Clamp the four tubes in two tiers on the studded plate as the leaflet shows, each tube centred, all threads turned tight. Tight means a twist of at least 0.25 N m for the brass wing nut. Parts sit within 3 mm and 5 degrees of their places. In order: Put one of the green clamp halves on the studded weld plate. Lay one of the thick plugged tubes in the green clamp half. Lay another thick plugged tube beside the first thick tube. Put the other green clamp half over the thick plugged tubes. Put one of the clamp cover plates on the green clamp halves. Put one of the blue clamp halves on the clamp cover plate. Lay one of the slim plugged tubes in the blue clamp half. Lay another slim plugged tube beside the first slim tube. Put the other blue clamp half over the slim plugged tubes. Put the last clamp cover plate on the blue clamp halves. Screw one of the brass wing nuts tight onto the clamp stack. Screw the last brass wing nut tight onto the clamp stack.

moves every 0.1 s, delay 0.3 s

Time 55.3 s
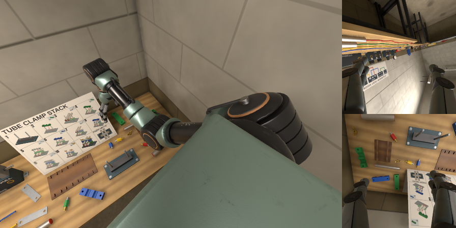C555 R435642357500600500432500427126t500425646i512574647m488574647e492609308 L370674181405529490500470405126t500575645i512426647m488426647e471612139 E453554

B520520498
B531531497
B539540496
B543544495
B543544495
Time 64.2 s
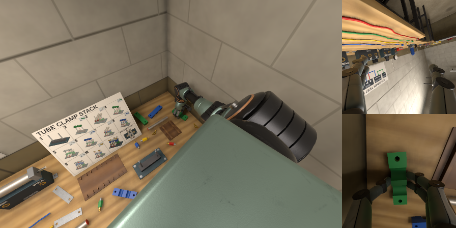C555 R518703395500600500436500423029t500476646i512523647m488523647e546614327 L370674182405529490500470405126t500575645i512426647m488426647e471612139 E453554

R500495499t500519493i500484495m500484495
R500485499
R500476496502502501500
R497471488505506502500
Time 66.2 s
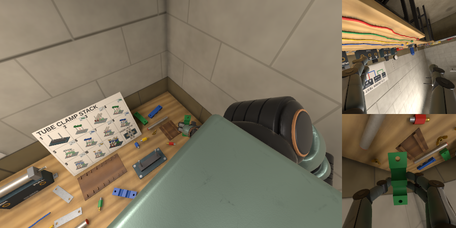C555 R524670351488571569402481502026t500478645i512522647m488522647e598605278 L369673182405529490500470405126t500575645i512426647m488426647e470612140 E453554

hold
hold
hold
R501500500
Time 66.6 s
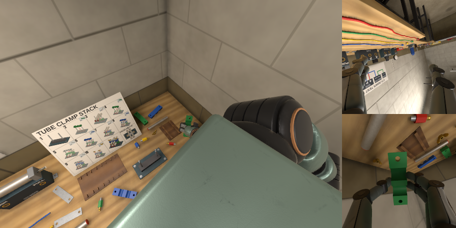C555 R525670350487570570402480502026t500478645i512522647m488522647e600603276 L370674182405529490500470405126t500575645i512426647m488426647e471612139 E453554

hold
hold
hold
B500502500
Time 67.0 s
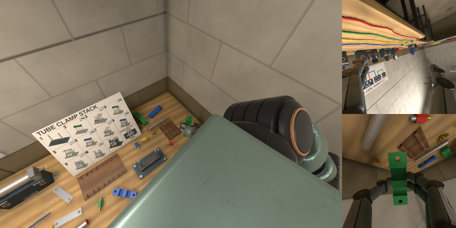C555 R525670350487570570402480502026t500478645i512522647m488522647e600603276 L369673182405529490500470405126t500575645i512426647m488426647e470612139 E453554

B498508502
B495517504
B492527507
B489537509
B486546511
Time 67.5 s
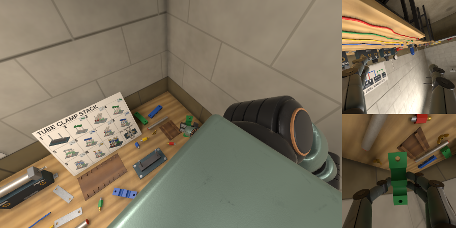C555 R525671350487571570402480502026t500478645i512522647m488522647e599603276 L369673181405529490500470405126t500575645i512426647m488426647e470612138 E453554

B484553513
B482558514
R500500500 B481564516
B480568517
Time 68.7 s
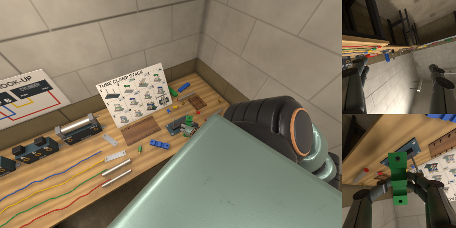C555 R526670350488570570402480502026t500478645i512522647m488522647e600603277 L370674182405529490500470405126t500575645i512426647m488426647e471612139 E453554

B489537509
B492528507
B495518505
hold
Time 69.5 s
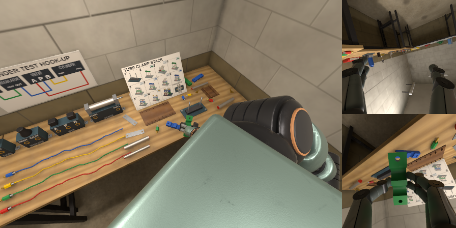C554 R526670351488570570402480502026t500478645i512522647m488522647e601603278 L370674182405529491500470404126t500575645i512426647m488426647e471612141 E453554

R479495537485513508500
R481496547481517509500
R492497555478520509500
R505496560477522509500
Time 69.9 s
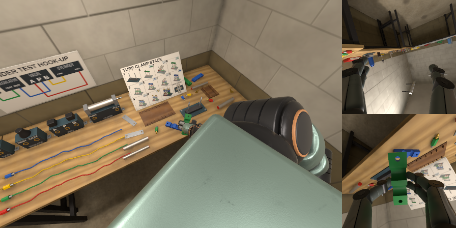C555 R522671354488574566403476509026t500478645i512522647m488522647e597605283 L369673181405529490501470405126t500575645i512426647m488426647e469612139 E453554

R518496558478522508500
R525496556479523507500
R530496553480523504500
R530496550481522503500
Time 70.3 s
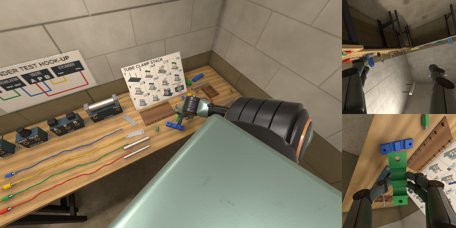C555 R520670375493589545413472541026t500478645i512522647m488522647e593599313 L370674182405529490500470405126t500575645i512426647m488426647e471612139 E453554

R528497544484520502500
R525498540486518500500
R522499535488515499500
R517499528490512499500
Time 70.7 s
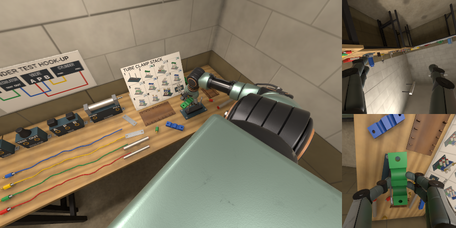C555 R531669397497598520433483573026t500478645i512522647m488522647e584594327 L369673182405529490500470405126t500575645i512426647m488426647e470612139 E453554

R512499518494509498500
hold
R503499500500501499500
hold
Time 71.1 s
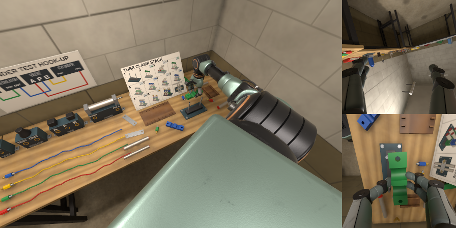C555 R540668412498600502451498587026t500478645i512522647m488522647e567597336 L370673181405529490500470405126t500575645i512426647m488426647e470612139 E453554

hold
hold
R499499499
hold
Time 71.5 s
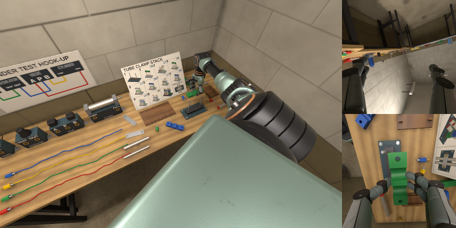C555 R542668414499600499454500589026t500478645i512522647m488522647e563597338 L370673181405529490500470405126t500575645i512426647m488426647e471612139 E453554

hold
hold
hold
hold
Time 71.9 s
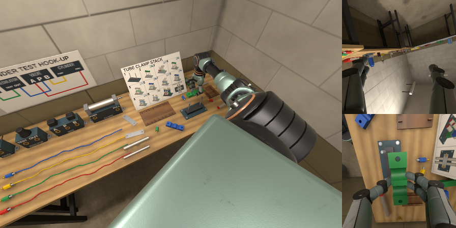C555 R542668414500600499454500589026t500478645i512522647m488522647e563597338 L370673181405529490500470405126t500575645i512426647m488426647e471612139 E453554

R501499492
R502500485501500500500
R504500479502500500500t500518493i500484494m500484494
R504501478
R503503483501501501500
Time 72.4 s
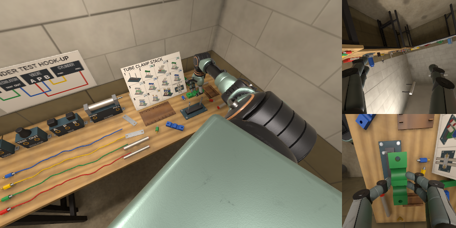C555 R542669412500600500454500589026t500478645i512522647m488522647e564597337 L370673181405529490500470405126t500575645i512426647m488426647e471612139 E453554

R501506490
R500504496
hold
hold
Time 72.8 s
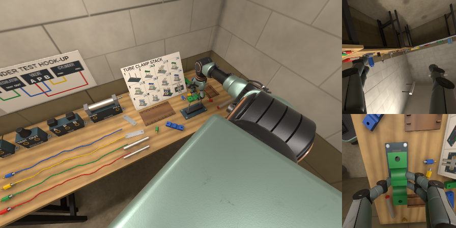C555 R543670405499600502455498589026t500478645i512521646m488522646e574596333 L369673182405529490500470405126t500575645i512426647m488426647e470612139 E453554

hold
hold
hold
R500498498
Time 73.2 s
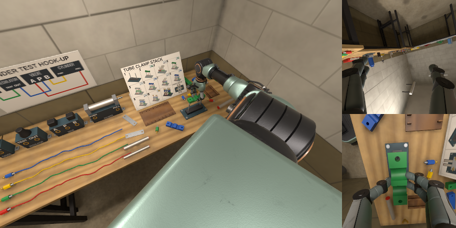C555 R543671405499600502455498589026t500478645i512521646m488522646e575597332 L370673181405529490500470405126t500575645i512426647m488426647e471612139 E453554

R500497498
R500497498
hold
hold
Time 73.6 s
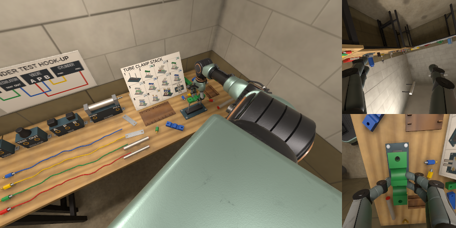C555 R543671404499600502455498589026t500478645i512521646m488522646e575597332 L370673181405529490500470405126t500575645i512426647m488426647e470612139 E453554

R500500499
R500502499500499500500
R500504499
R500505499
R500503499
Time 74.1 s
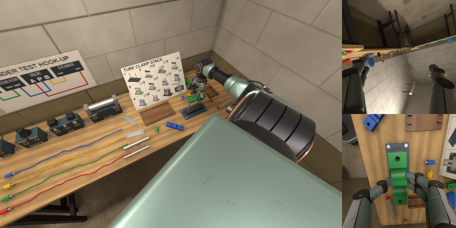C555 R543671404499600502455498589026t500478645i512521646m488522646e575596332 L370673181405529490500470405126t500575645i512426647m488426647e470612139 E453554

hold
hold
R500505500
R501513500
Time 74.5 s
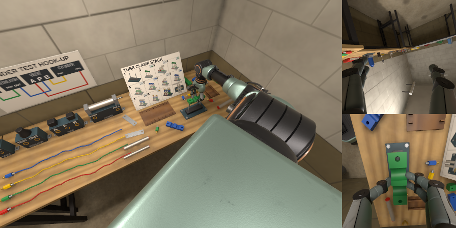C555 R543673404499600501454498589026t500478645i512521646m488522646e574598332 L370673181405529490500470405126t500575645i512426647m488426647e470612139 E453554

R500521500
R500525499501501500500
R500527499
R501528499
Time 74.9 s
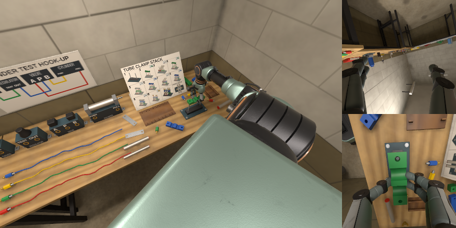C555 R543676405499600501454498589026t500478645i512521646m488522646e572599332 L369673181405529490500470405126t500575645i512426647m488426647e470612139 E453554

R500526499
R500522498
R500516499
R500511499
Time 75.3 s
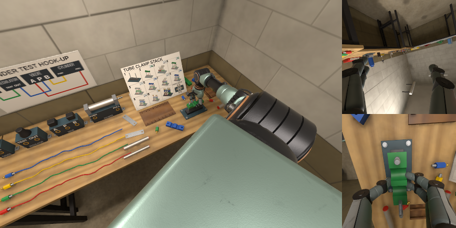C555 R543687405499600502455498589026t500478645i512521646m488521646e566604331 L370673181405529490500470405126t500575645i512426647m488426647e470612139 E453554

R500505499
hold
hold
hold
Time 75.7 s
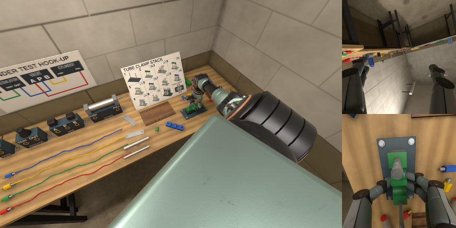C555 R543695405499600502455498589026t500478645i512521646m488521646e560606331 L370673181405529490500470405126t500575645i512426647m488426647e471612139 E453554

Rt500509498i500492498m500492498
Rt500499500i500499500m500499500
Rt500499500i500502500m500502500
Rt500498500i500503500m500503500
Rt500497500i500504500m500504500
Rt500495500i500505500m500505500
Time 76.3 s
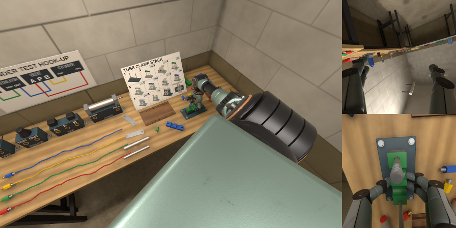C555 R543695405499600502455497589028t500477646i512522646m488522646e560606332 L370673181405529490500470405126t500575645i512426647m488426647e470612139 E453554

Rt500495500
Ri500503500m500503500
hold
Ri500501500
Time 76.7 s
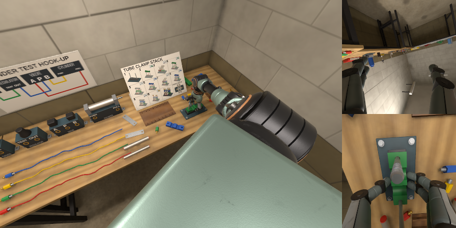C555 R543695405499600502455498589035t500473646i512526647m488526647e560606332 L370673181405529490500470405126t500575645i512426647m488426647e470612139 E453554

R501490499
R501476500
R500459499501498500500
R497446497502495501500
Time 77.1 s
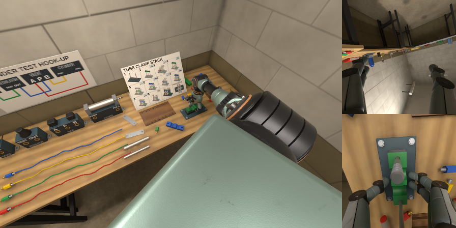C555 R543695405499600502455498589041t500470646i512528647m488529647e560606332 L370673181405529490500470405126t500575645i512426647m488426647e470612139 E453554

R490451491506488501500
R479472483511478502500
R471493477514470502500
R469500476516468501500
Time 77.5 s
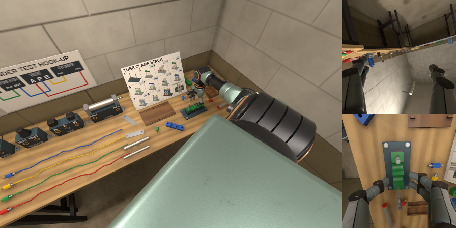C555 R542678404498600505451495587042t500470646i512529647m488529647e571602330 L370673181405529490500470405126t500575645i512426647m488426647e470612139 E453554

R469502477517468499500
R469502477518468498500
R468503477519469496500
R469503477520470494500
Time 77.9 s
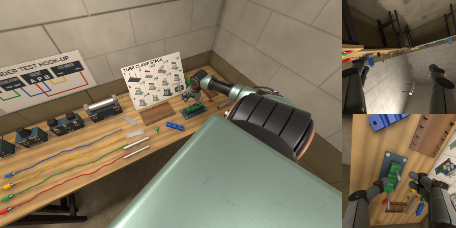C555 R531675397492597523421480558042t500470646i512529647m488529647e584596326 L370673182405529490500470405126t500575645i512426647m488426647e470612139 E453554

R469503477520470492500
R469502477520470490500
R469502477519472488500
R467503476517472486500
